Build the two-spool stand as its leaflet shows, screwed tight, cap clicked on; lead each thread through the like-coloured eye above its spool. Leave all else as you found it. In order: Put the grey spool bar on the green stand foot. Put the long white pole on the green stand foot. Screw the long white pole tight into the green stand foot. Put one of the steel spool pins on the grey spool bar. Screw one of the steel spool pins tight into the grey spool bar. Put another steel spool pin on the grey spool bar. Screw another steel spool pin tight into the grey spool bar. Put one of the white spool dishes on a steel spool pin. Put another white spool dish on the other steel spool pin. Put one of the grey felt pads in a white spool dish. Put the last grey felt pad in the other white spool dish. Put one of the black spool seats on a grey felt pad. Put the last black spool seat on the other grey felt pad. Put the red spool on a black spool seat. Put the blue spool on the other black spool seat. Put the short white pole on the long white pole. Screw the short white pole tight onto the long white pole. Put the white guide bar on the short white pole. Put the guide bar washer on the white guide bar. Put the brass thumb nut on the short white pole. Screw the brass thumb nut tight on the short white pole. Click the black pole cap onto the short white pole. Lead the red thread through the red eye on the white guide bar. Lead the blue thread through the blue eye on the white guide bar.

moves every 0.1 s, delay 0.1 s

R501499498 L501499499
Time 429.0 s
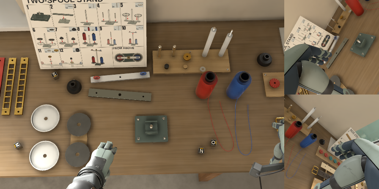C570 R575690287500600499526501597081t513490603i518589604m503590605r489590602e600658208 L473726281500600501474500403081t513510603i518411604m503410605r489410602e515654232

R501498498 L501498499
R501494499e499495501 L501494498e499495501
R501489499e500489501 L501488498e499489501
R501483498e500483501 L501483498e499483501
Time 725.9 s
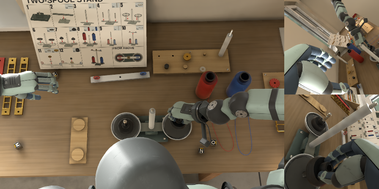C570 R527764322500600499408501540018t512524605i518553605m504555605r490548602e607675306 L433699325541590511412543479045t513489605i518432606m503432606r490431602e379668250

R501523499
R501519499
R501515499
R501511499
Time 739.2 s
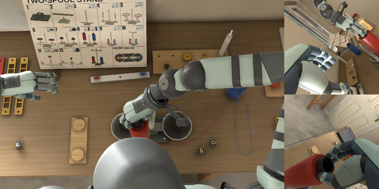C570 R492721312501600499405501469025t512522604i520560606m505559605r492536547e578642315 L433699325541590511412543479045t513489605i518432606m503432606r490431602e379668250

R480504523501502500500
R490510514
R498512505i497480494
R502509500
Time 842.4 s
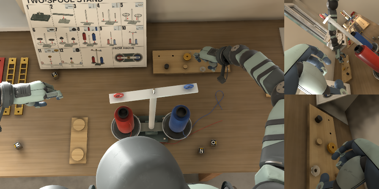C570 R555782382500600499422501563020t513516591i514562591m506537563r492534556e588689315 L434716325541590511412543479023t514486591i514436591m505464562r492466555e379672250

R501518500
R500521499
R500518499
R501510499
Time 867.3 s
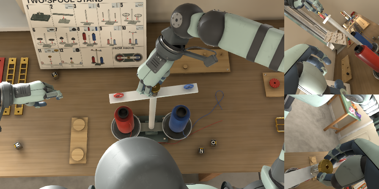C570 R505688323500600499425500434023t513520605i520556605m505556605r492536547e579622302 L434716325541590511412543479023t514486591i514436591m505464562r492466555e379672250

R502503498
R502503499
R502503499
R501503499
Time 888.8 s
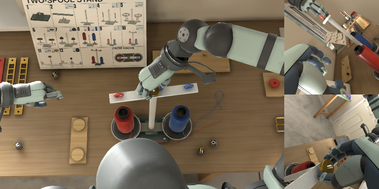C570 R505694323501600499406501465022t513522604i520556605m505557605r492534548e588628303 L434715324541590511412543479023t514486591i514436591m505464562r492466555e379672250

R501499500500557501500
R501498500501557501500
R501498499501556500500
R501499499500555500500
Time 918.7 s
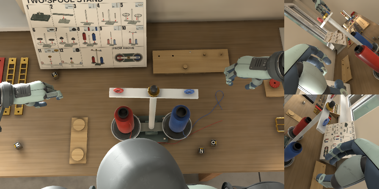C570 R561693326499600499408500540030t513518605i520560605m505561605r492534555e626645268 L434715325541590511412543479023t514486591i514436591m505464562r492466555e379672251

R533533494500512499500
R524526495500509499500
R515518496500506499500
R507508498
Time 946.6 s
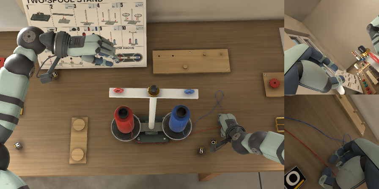C570 R569795323500600498491502600006t515526590i515552591m506536562r492534556e613694272 L477686341571569489430572498006t513474604i513448605m505463563r492466556e411683277

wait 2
R500500499
R500501499
R500502499
R500502499
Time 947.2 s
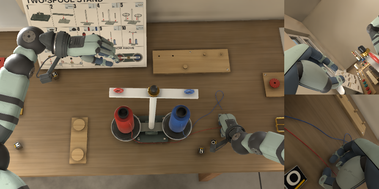C570 R569795323500600498491502600006t515526590i515552591m506536562r492534556e613695273 L477686341571569489430572498006t513474604i513448605m505463563r492466556e411683277

R500502499
R500499499i500501501
hold
hold
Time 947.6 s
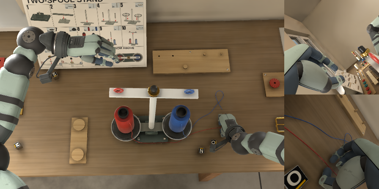C570 R569795323500600499491501600006t515526590i515552591m506536562r492534556e613695273 L477686341571569489430572498006t513474604i513448605m505463563r492466556e411683277

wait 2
Ri499501501
Rt500501500i500500501
R500500499t500504500i500496500
Rt500505500i501495500
Ri501495500
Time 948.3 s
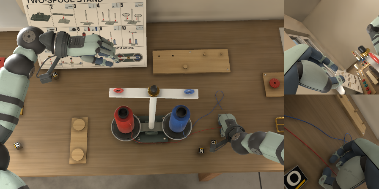C570 R569795324500600499491501600005t515527590i515552592m506536562r492534556e613694273 L477686341571569489430572498006t513474604i513448605m505463563r492466556e411683277

Rt500503500i501495500
Rt500502500i500496500
Rt500503500i500496500
Rt500503500i500497500
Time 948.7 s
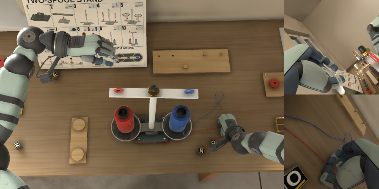C570 R569795324500600499491501600000t515531590i516545591m506536562r492534556e613695273 L477686341571569489430572498006t513474604i513448605m505463563r492466556e411683277

R500501499t500504500
Rt500502500i500500501
R500502499t500502499i500498499r500500499
Rt501503498i501496498m500500498r500500497
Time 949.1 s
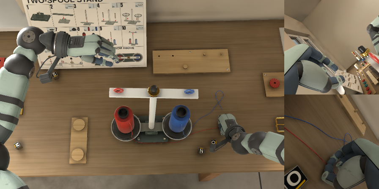C570 R569795324500600499491501600000t514534591i516544592m506536562r492534556e613695273 L477686341571569489430572498006t513474604i513448605m505463563r492466556e411683277

Rm500500497
hold
Ri500497499m500500497r500500498
Rm500500497r500500498
hold
R500499499500500500500r500501498
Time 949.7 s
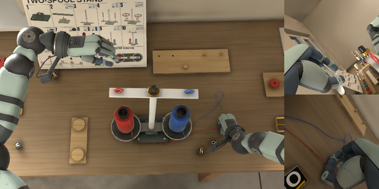C570 R569796324500600499491501600000t515534590i516542591m506537558r492534552e613695273 L477686341571569489430572498006t513474604i513448605m505463563r492466556e411683277

R500498499t500502499i500498499
R500496498r500501500
R500493498i500499499m500500501
R500491499r500500501
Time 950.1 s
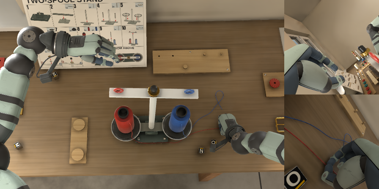C570 R569795323500600499491501600000t515534590i516542591m506537556r492535550e613694273 L477686341571569489430572498006t513474604i513448605m505463563r492466556e411683277

R500486499m500500502r500499501
R500481499i500499500r500499501
R500480499t500501500r500500501
R500482499r500500501
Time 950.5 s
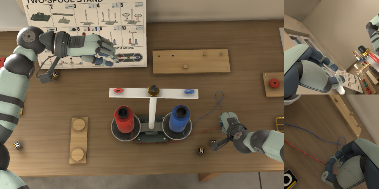C570 R569789323500600499491501600000t515534590i516543591m506536558r492534551e614691271 L477686341571569489430572498006t513474604i513448605m505463563r492466556e411683277

R500489500m499500501r500500501
Rt500501499
R500499499r500500501
Rm500500501
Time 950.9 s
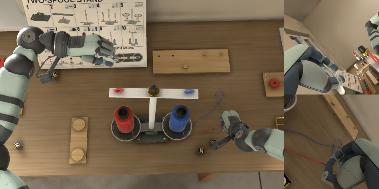C570 R569785324500600499491501600000t514534591i516543592m505536559r492534552e615688270 L477686341571569489430572498006t513474604i513448605m505463563r492466556e411683277

hold
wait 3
R500499498
R499495491
R497490484 L499499498
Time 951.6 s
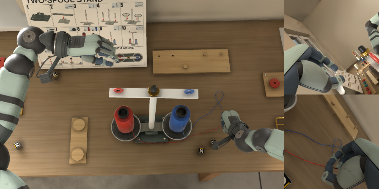C570 R569785323500600499491501600000t514534590i516543592m505536559r492534553e615688270 L477686341571569489430572498006t513474604i513448605m505463563r492466556e411683277

R496486478
R495485476
R494484476
R491483476e503493494
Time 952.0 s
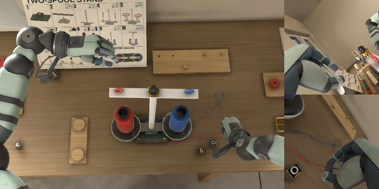C570 R567780315500600499491501600000t514534590i516543592m505536559r492534553e618685266 L477686341571569489430572498006t513474604i513448605m505463563r492466556e410683277

R485481476
R480478475
R474475476
R473475478
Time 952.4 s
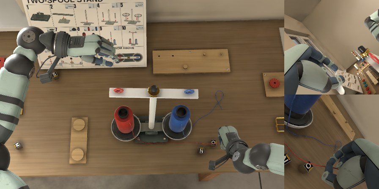C570 R560770304500600499491501600000t514534590i516543592m505536559r492534553e614677268 L477686341571569489430572498006t513474604i513448605m505463563r492466556e411683277

R482481489500499499500
R493488502501497499500
R501493516502493498500 L502499498
R502492524504490497500
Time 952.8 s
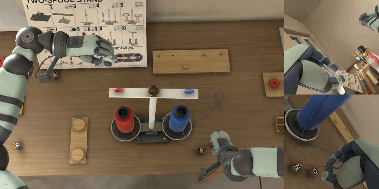C570 R554764301501600500489500599000t514534590i516543592m505536559r492534553e608671271 L476686341572569489430572498006t513474604i513448605m505463563r492466556e411683277

R489480517504489497500
R472467504504488496500
R462460496505488496500e468466508
R460460494505489496500e466467506
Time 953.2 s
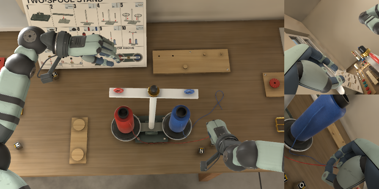C570 R550756308506600506473496596000t514534590i516543592m505536559r492534553e606666270 L478686341571569489430572498006t513474604i513448605m505463563r492466556e411683277

R462460495504489496500
R463461495504489496500
R464461496504489497500
R463460495504488497500
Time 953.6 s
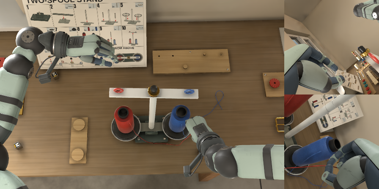C570 R533739307510599514458492590000t514534590i516543592m505536559r492534553e592652270 L477686341571569489430572498006t513474604i513448605m505463563r492466556e410683277

R463460495504488496500
R463460495505489496500
R464460496505489497500e482485490
R464462496505488497500e485489492
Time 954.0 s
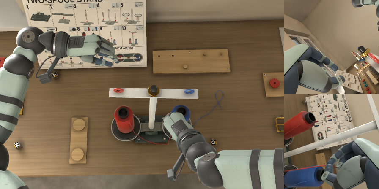C570 R518723306513597522443489581000t514534590i516543592m505536559r492534553e582641264 L477686341571569489430572498006t513474604i513448605m505463563r492466556e411683277

R468468498505486496500
R472476499506484495500
R477484500506483494500
R480489501506483494500
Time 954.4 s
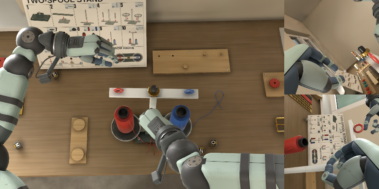C570 R503709306513594531427488567000t514533590i516543592m505536559r492534553e576637261 L477686341571569489430572498006t513474604i513448605m505463563r492466556e411683277

R483493502506483495500
R484495502507483495500
R486497502507484495500
R486498502506484495500
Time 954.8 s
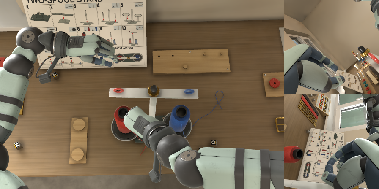C570 R495706307512590543412490546000t514533590i516543592m505536559r492534553e574637262 L477686341571569489430572498006t513474604i513448605m505463563r492466556e411683277

R487499502506483495500
R487499503507483495500
R488499503507483495500
R488498503506484495500e499508511
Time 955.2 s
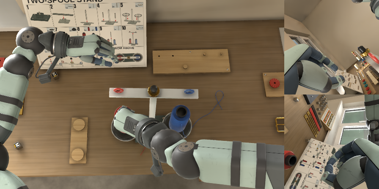C570 R489705309507584553403494522000t514533590i516543592m505536559r492534553e573639265 L477686341571569489430572498006t513474604i513448605m505463563r492466556e411683277

R489495504505485495500
R490492506504487496500
R494488507503492498500
R499486507
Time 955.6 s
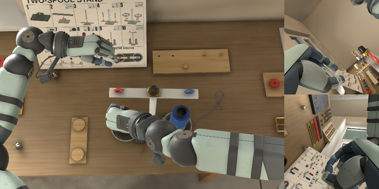C570 R483703312499580561400501498000t514533590i516543592m505536559r492534553e572641268 L477686341571569489430572498006t513474604i513448605m505463563r492466556e410683277

R501490504
hold
hold
hold
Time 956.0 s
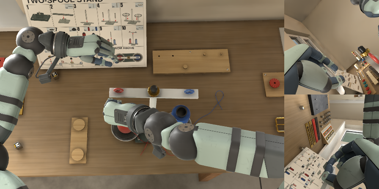C570 R482700314499579561400501497000t514533590i516543592m505536559r492534553e572641268 L477686341571569489430572498006t513474604i513448605m505463563r492466556e410683277

hold
hold
R503500498
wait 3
R501501490
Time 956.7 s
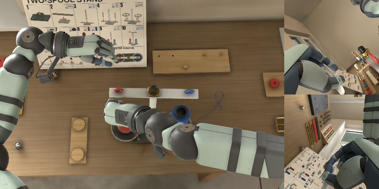C570 R483700314499579561400501497000t514533590i516543592m505536559r492534553e572641267 L477686341571569489430572498006t513474604i513448605m505463563r492466556e410683277

R502504481
R505510471499501500500t500499500i500501500m500500501r500500501
R508518467496502501500t500496500i499506500m500500502r500500502
R514529474492503501500t500493500i499509500 L502499498
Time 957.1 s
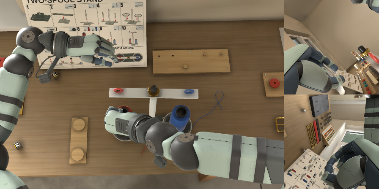C570 R484702307499580561400501498000t514533590i516543592m505536560r492534553e573639266 L477686341571569489430572498006t513474604i513448605m505463563r492466556e410683277

R519539487488504501500i499508500m500500502e512517516
R522544494486505501500e515524521
R523544496486505502500
R523544496486505502500
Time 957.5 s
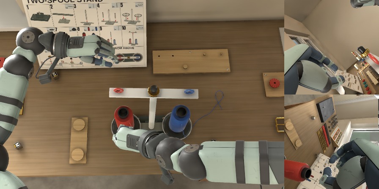C570 R490717300501588548400499504005t514527590i515552592m505536562r492534555e577645270 L477686341571569489430572498006t513474604i513448605m505463563r492466556e411683277

R522544495486505501500
R522544494486506501500
R523544495486506501500
R523544496486505502500
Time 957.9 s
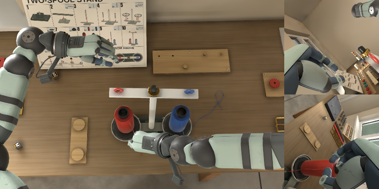C570 R501739297502597526401499513005t514526590i515553592m505536562r492534555e586659278 L477686341571569489430572498006t513474604i513448605m505463563r492466556e410683277

R522544497487505502500e520537512
R521542496487505501500e519535509
R519537496488505501500e515532506
R514528496491504501500
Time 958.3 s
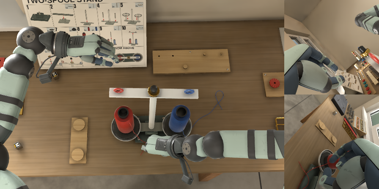C570 R510757295501600506402500520005t514526590i515553592m505536562r492534555e594673282 L477686341571569489430572498006t513474604i513448605m505463563r492466556e410683277

R510519497495502501500
R505509498498501500500
hold
R500500500500500500500
